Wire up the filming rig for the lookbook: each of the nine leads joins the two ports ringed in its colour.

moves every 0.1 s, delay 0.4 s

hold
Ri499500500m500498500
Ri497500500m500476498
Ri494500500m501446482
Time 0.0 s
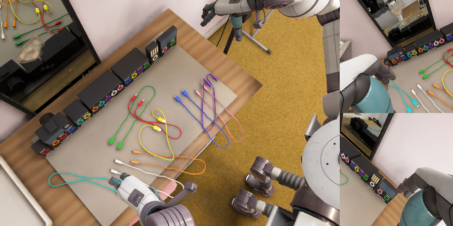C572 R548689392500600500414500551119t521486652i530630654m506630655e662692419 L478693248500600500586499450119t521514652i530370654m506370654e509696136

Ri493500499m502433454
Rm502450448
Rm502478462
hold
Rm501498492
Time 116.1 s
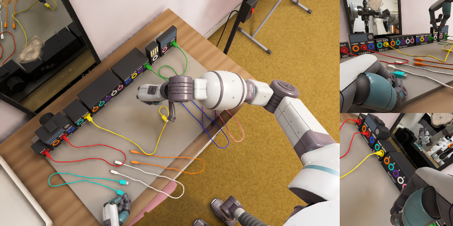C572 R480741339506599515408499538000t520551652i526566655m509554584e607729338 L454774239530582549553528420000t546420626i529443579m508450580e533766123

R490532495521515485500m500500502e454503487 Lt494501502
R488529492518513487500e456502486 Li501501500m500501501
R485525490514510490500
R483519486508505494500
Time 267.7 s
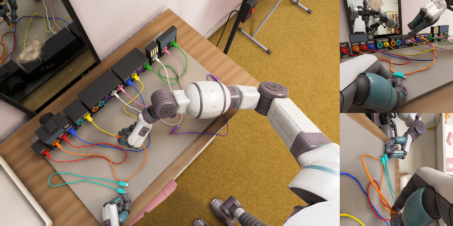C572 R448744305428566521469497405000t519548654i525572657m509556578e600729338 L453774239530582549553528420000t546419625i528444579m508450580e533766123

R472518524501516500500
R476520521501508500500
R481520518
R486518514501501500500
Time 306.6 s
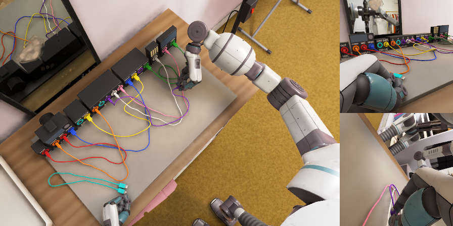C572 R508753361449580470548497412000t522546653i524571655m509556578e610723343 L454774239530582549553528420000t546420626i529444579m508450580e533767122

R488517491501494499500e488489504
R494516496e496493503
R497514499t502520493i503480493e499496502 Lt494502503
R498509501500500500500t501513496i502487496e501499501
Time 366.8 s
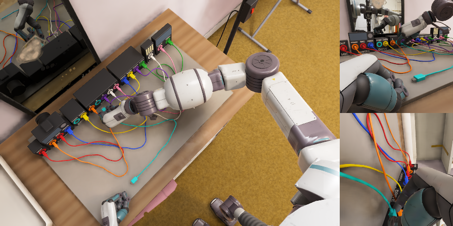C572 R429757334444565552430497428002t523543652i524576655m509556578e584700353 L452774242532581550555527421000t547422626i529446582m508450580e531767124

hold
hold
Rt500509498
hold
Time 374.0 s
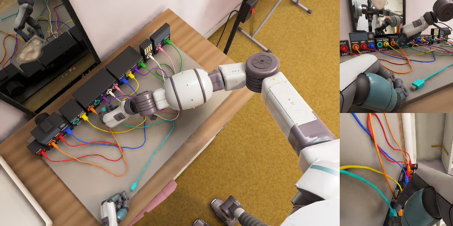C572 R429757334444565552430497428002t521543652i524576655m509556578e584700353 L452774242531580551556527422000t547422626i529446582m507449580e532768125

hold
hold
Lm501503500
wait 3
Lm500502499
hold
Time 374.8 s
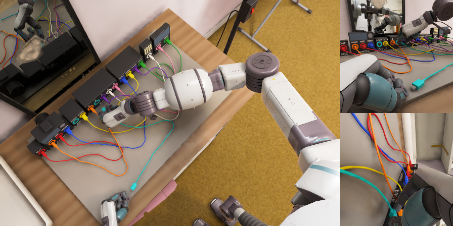C572 R429757334444565552430497428002t521543652i524576655m509556578e584700353 L452774242531581550556527421000t547422626i529446582m508450580e531768125

hold
hold
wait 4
Lm500502498
hold
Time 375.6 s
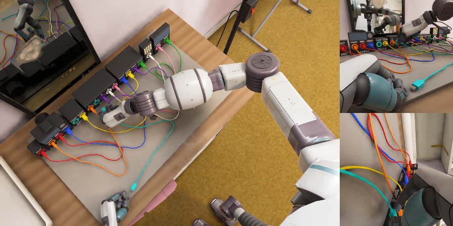C572 R429757334444565552430497428002t521543652i524576655m509556578e584700353 L452774242532581550556527421000t547422626i529446582m508450580e531768125

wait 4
Rt502509498i501492498
hold
hold
hold
R494500504500501500500t502510497i502489497
R489500509499503500500t502514495i502486495
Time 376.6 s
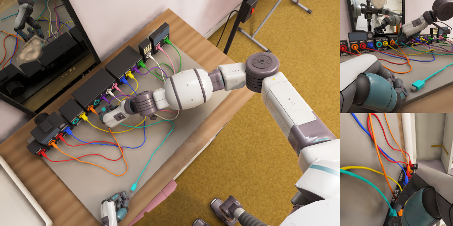C572 R429757334444565552430497428002t522543652i524576655m509556578e584700353 L452774242531581550556527421000t547422626i529446582m508450580e531768125

R487499511498504500500i502485495
R488500511499504500500t502516495i502484495 Lm501502498
R491500508
R493501505t501515496i503483495
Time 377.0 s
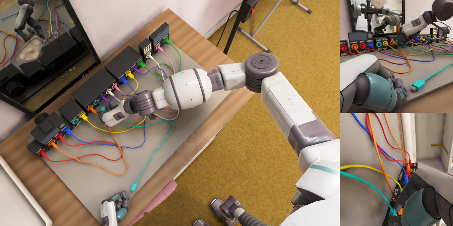C572 R427756336445565552429496430002t522544652i524576655m509556578e582700352 L452774242531581550556527421000t547422626i529446582m508450580e531768125

R494500504
R494501504
R494502506
R494503508t501519493i503479493
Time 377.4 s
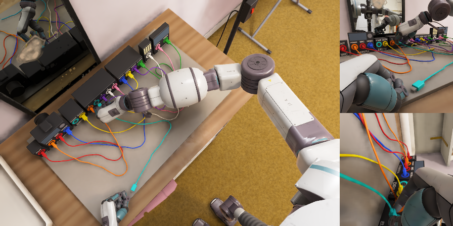C572 R423756340447565553427495432001t522544653i524576655m509556578e579700351 L452774242532581550556527421000t547422626i529446582m508450580e531768125

R493504510t502522492i504476491
R493504506t502519492i503482492
R495501503t499493503i498507503m499499515 Lm500502497
Rt499496503i499504503
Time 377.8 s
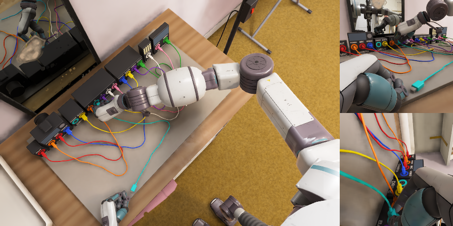C572 R422756342447565554427495432000t522551651i525566652m509556578e578699351 L452774242532581550555527421000t547422626i529446582m508450580e531768125

Rt499497502i500502502
Rt498501501i500498501
Rt498502501i500497501 Lm500503497
R498501502t499506498i501492497m500500499
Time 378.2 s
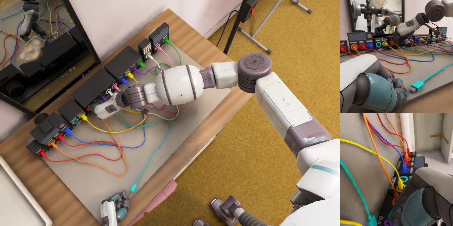C572 R420757343447566553427495432000t523550652i525569654m508554590e576698351 L452774242532581550555527421000t547422626i529446582m508450580e531768125

Rt501521492i504478491m500499496
Rt503534483i507465482
Rt503536483i507464482m500500496
Ri506464481m501500496
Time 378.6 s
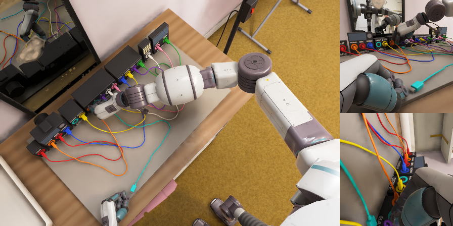C572 R420757343447566553427495432000t523551653i525567655m508555593e576698351 L452774242532581550556527421000t547422626i529446582m508450580e531768125

Rm501500496
Rm500500496
Rm500500496
Rt503532484i507467483m500500496
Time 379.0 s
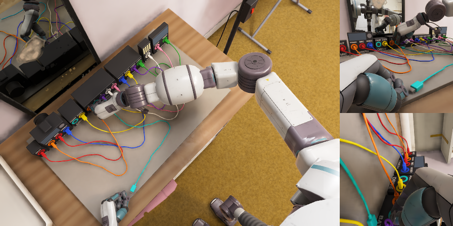C572 R420757343447566553427495432000t523552653i525565655m508554588e576698351 L452774242532581550556527421000t547422626i529446582m507450580e531768125

Rt502525488i505474488m500500496
Rt501518492i504481492m500500496
Rt500511495i503488496m500500496
Rt499503497i500496498m500501497 Lm500502498
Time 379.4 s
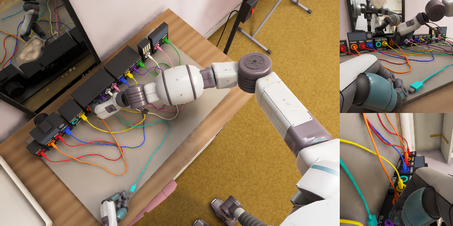C572 R420757343447566553427495432000t523552653i525565655m509554583e576698351 L452774242532581550556527421000t547422626i529446582m507450580e531768125

Rt498499499i497501500m500501498
Rt498499499m500501501
Rm500500504
Rt499507497i501492497m500500506
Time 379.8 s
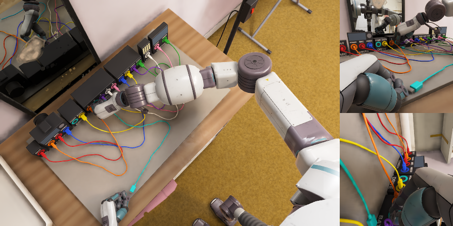C572 R420757344447565553427495432000t523551652i528566655m509554578e576698351 L452774242532581550556527421000t547422626i529446582m507450580e531768125

Rt501521491i504479490 Li501501499
Rt503531485i506469483m500500501 Lm501502497
Rt502522490i500479489m500500496
Rt500485504i491515505m500499500
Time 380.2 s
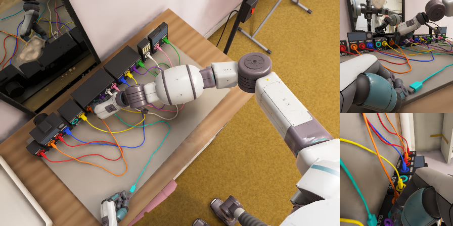C572 R420757344447565553427495432000t522550651i526567655m509555581e576698351 L452774242532581550556527421000t547422626i529446582m507450580e531768125

Rt504481506i498514506m500499511
hold
Rt506484505i501511504
Rt505483503
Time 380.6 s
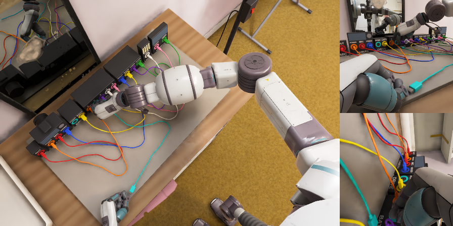C572 R420757343446566553427495432000t513561646i526557651m509555581e577698351 L452774242532581550555527421000t547422626i530447581m508450580e531768125

Rt502505496i503486494m500500498
Rt503522490i505471486m500499496
Rt505530487i505466481
Rt504524490i505475486m500500496
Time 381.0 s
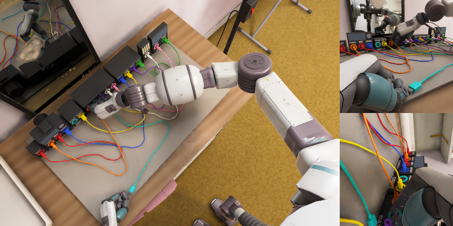C572 R420757344446565553427495432000t520545651i527570656m509554593e576698351 L452774242532581550555527421000t547422626i530447581m508450580e531768125

Rt505517493i506483491m500500496 Lm500501498
Rt504509496i505490495m500500496
Rt503502499i504497499m500500496
Rt502494501i503503502m500500496
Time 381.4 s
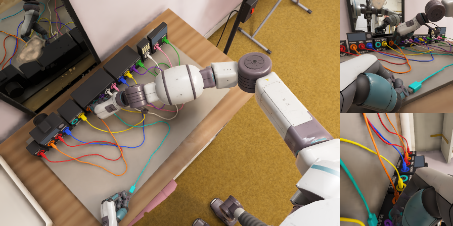C572 R420757344447565553427495432000t517550648i526560652m509553589e576698351 L452774242532581550555527421000t547422626i530447581m508450580e531768125

Rt500489503i497509504m500500496 Lm500502498
Ri497507503m500501497
Rt501502500i499496498m500501500
Rt503518494i502478490m500501502
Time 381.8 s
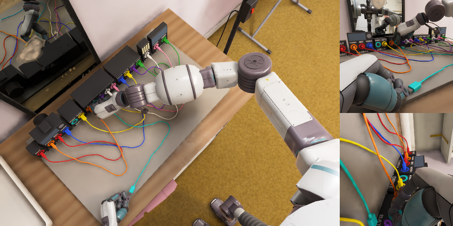C572 R420757344446565553427495432000t519549648i531562653m509554583e576698351 L452774242531581550556527421000t547422626i530447581m508450580e531768125

Rt505531488i505467482m500501501 Lm501503498
Ri501475485m500501499
Rt504513495i497490494m500500496
Rt506502500i502497499m500500497
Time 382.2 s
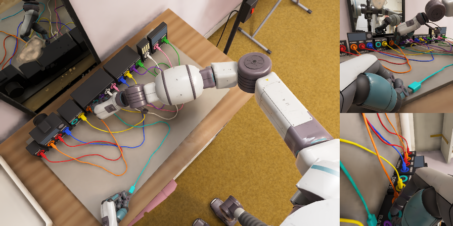C572 R420757344447565554427496432000t520548648i532560653m509555582e576698351 L452774242531581550556527422000t547422626i530447581m507450580e531768125

Rt507495502i503503503m500500497
Rt506489504i502509505m500501497
Rt503484505i498515506m500501497
Rt502485505m500500501
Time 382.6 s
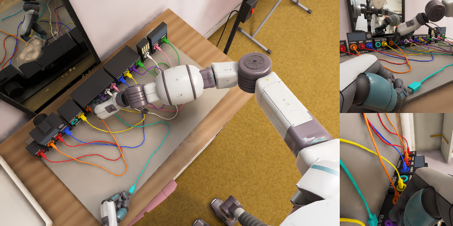C572 R420757343446565553427495432000t513558645i527552649m509555579e576698351 L452774242532581550555527421000t547422626i530447581m508450580e531768125

Rt503486504i500513505m500499505 Lm500502498
Rt502498501i500499500m500499507
Rt503515495i502481492
Rt505528489i504468483m500500502
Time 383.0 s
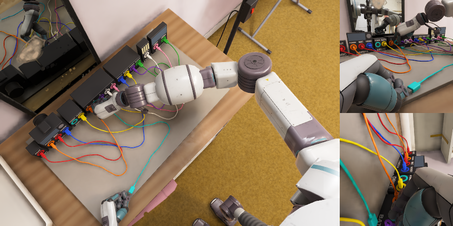C572 R420757344446565553427495432000t516548648i529563654m509556576e576698351 L452774242532581550555527421000t547422626i530447581m508450580e531768125

Rt505528489i502473484m500500498
Rt505519492i501483490m500500496
Rt507510496i504488494
Rt507501500i504501501m500500497
